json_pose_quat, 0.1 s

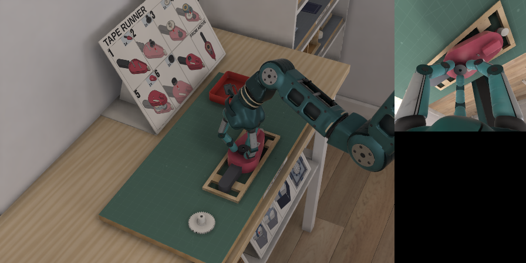R 497 31 76, -1 0 -100, -80 -60 0, 28, tips 0 -22 153, 20 11 153, -20 11 153. Camera -172 821 1098, 53 -50 -68, -71 -70 -3
{"arm": {"position": [0.497, 0.031, 0.076], "rotation": [0.001, 0.894, -0.448, -0.003], "gripper": 0.028, "thumb": [0.000, -0.022, 0.153], "index": [0.020, 0.011, 0.153], "middle": [-0.020, 0.011, 0.153]}}

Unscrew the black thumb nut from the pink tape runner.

{"arm": {"position": [0.498, 0.031, 0.076], "rotation": [-0.001, 0.798, -0.603, 0.001], "gripper": 0.021, "thumb": [0.000, -0.019, 0.153], "index": [0.017, 0.010, 0.152], "middle": [-0.016, 0.010, 0.152]}}
